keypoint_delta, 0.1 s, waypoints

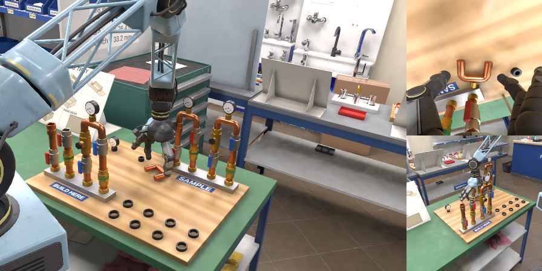R -104 648 1123, -1 100 0, -60 0 80, 107, tips 0 -66 176, 30 125 157, 0 64 178, -30 125 157. Base. Camera 718, 4 42 90, 100 -9 0

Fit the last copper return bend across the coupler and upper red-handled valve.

R500507499498500504503500497t500503500i500499501m500499500r500499500 B500500500
